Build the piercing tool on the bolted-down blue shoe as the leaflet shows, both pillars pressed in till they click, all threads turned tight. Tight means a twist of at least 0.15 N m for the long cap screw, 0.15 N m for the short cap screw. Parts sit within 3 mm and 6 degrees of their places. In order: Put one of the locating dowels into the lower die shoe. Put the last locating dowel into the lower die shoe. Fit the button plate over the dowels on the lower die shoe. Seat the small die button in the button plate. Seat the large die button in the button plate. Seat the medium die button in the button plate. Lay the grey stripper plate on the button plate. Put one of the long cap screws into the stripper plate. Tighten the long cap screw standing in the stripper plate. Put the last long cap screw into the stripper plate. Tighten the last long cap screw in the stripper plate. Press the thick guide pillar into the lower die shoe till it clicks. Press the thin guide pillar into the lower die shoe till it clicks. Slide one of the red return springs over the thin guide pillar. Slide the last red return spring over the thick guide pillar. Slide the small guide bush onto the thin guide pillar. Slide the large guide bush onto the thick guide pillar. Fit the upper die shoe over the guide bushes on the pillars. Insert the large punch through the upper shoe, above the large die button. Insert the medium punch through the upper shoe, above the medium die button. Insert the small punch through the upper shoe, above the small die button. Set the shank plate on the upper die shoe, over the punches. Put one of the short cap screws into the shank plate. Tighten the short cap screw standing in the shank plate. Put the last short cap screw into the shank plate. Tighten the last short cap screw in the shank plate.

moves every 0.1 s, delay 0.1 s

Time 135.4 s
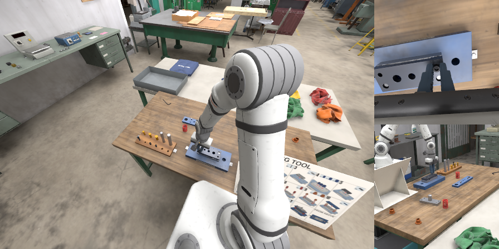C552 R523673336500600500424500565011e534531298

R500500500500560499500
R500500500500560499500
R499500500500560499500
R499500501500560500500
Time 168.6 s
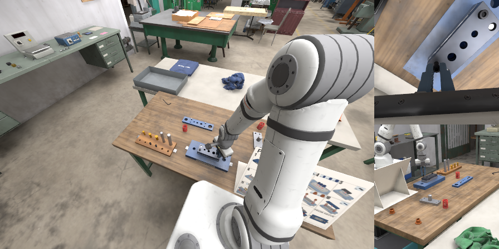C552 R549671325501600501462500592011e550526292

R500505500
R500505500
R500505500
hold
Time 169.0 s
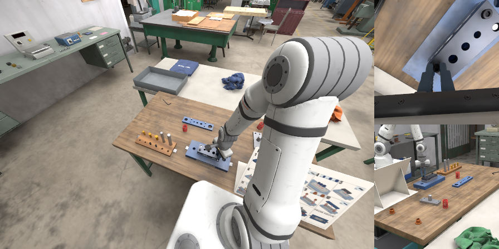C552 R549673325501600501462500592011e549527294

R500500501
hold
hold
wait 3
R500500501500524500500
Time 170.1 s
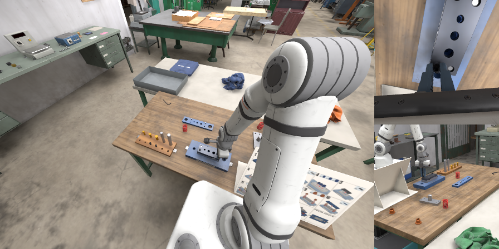C552 R549673325501600500526500596011e549527294

R500501502501559499500
R500501502501560500500
R500501502501560500500
R501501502500559499500
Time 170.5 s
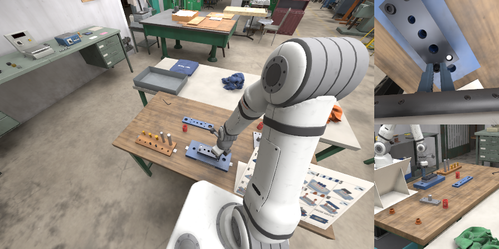C552 R549673325501600499591500542011e550527294

R501501502500559499500
R501501502501560499500
R501501502501560499500
R501501502501559499500
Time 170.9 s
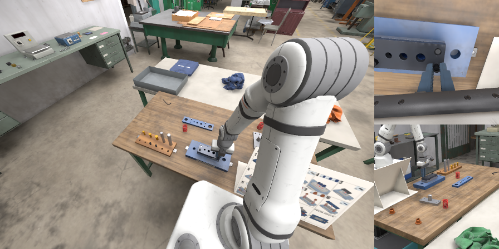C552 R549673326500600499591499458011e550527295

R501501502501559499500
R501501501500559499500
R501501501500559499500
R501501501500560499500
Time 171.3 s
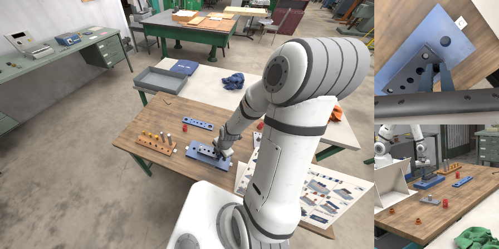C552 R549673325499600499527499404011e550527295

R501501501501560499500
R501501501501559499500
R501501501500559499500
R500501501500559499500
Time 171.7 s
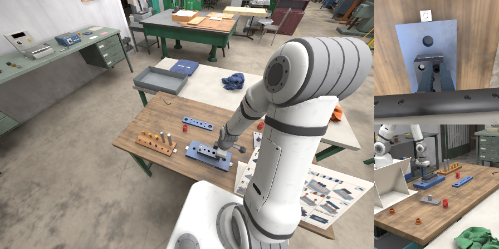C552 R549673325499600500444499417011e550527294

R500500501500555499500
R500499501501535499500
R501498501501514500500
hold
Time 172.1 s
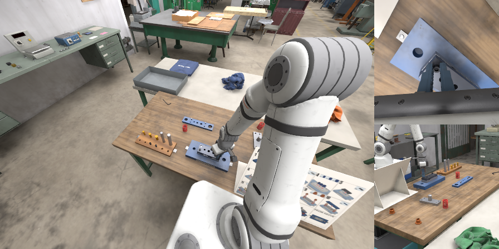C552 R549673325499600500406500466011e550527294

hold
hold
R500500500500500500500
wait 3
R500500500500500500510
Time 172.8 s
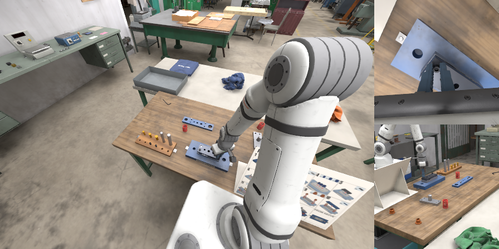C552 R549673325499600501405499468011e550527294

hold
hold
hold
R500500500500491500500
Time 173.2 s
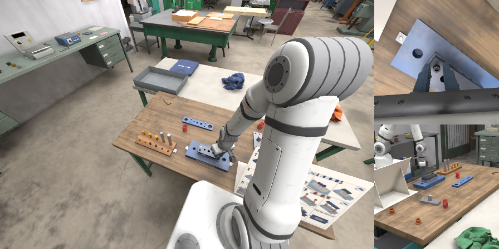C552 R549673325499600501405499468021e550527294

R500499501500469499500
R500499501500450499500
R500500501500442500500
R500500500500441500500
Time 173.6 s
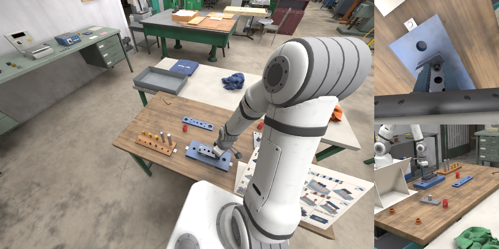C552 R549673325500600500442500418021e550527294

R500500500500441500500
R499500500500441501500
R500500500499441501500
R500500500500441500500
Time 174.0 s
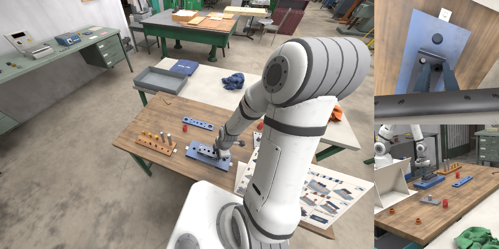C552 R549673326500600500526500403021e550527294

R500500500500441500500
R500499500500442500500
R500499500500442501500
R500500500500441501500
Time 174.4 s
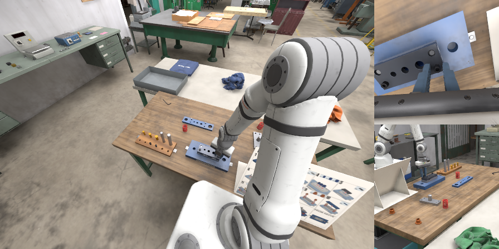C552 R549673326500600500590500457021e550527294

R500500500500441500500
R500500500500441500500
R500500500500441500500
R500500499500441500500
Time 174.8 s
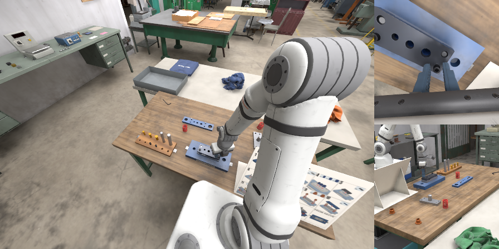C552 R549673326500600500591500541021e550527294

R500500500500441500500
R500500500500441500500
R500500500500441501500
R500500500499441501500
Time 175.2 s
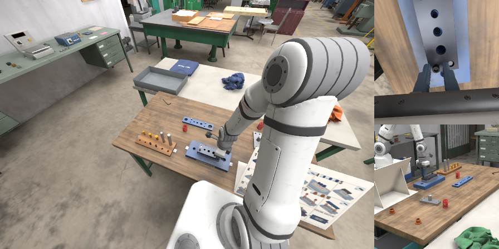C552 R549673325500600500527500596021e550527294

R500499500500441500500
R500499500500441500500
R500500499500441500500
R500500500500441501500
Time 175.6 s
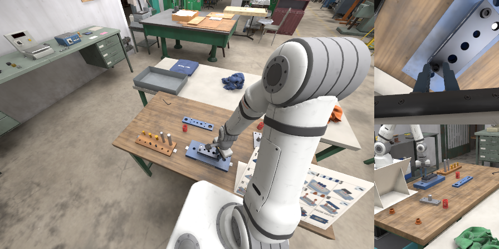C552 R549673326500600500444500583021e550527294

R500500500500441501500
R500500500500451500479
R500500500500473500500
hold
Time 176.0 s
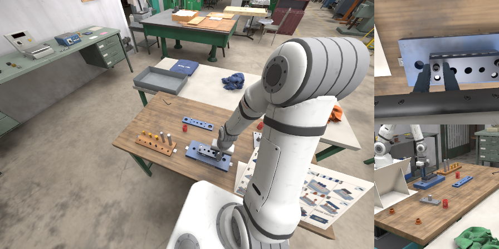C552 R549673326500600500405500530019e550527294

R501500500500499500500
hold
hold
R499500500500510500500
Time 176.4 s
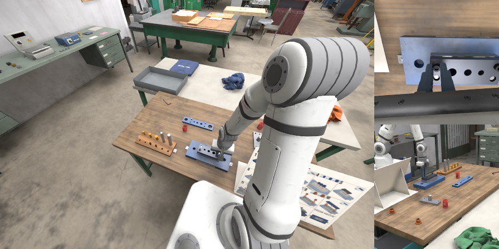C552 R549673325500600500404500529012e550527294

R499500500500532500500
R499500500501551500500
R499500500501559500500
R499500500500561500500
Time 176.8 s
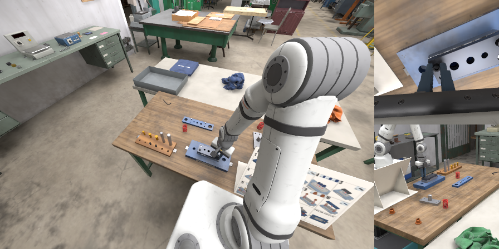C552 R549673325500600501440500580012e550527294

R499500500500561500500
R499500501500561500500
R499500501500561500500
R499500501500561499500
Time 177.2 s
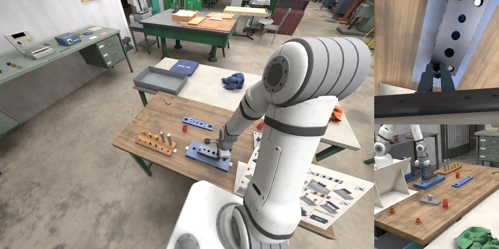C552 R549673325500600500524500597012e550527294

R499500502500560499500
R499500502500560500500
R499500502501561500500
R499500502501561500500
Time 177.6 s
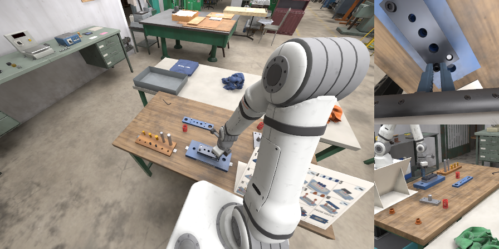C552 R549673325500600500590500543012e550527294

R499500502501561500500
R500500502501561499500
R500500502500561499500
R500500502500561500500
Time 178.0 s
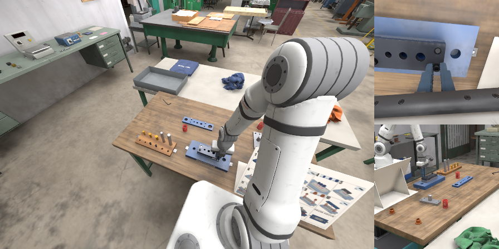C552 R549673325500600500590500457012e550527294

R500500502501561500500
R501500502501560499500
R501500502501560499500
R501500502500561499500
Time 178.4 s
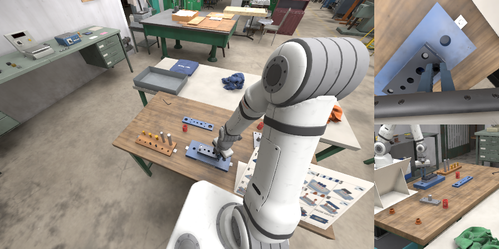C552 R549673325500600500525500403012e550527294

R501500501500561499500
R501500501500561499500
R501500501501561499500
R501500501501560499500
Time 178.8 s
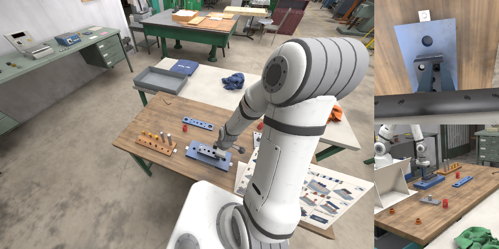C552 R549673325500600500440500420012e550527295

R501500501500560499500
R500500501500551499500
R500500500500528499500
R500500500500509500500
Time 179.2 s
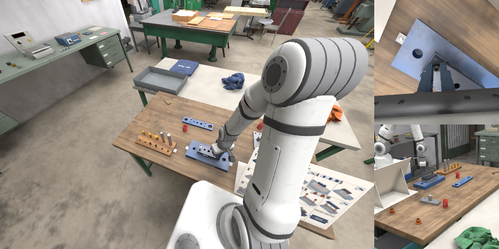C552 R549673325500600500403500476012e550527295

hold
hold
R500500500500500500510
R500500500500500500509
hold
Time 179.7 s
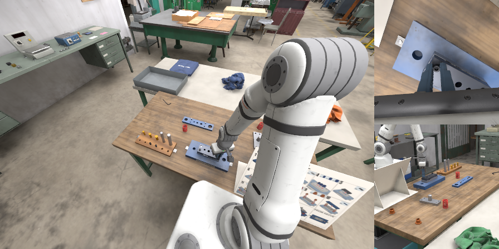C552 R549673325500600500403500477012e550527295

hold
hold
hold
R500499500500491500500
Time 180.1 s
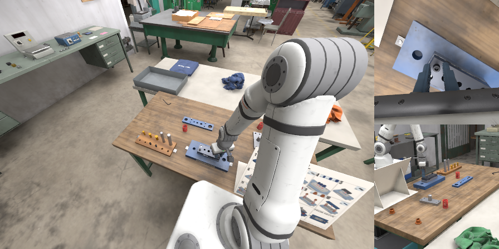C552 R549673325500600500403500477021e550527295

R500499500500470500500
R500499500500452501500
R500500500500445501500
R500500500500444501500
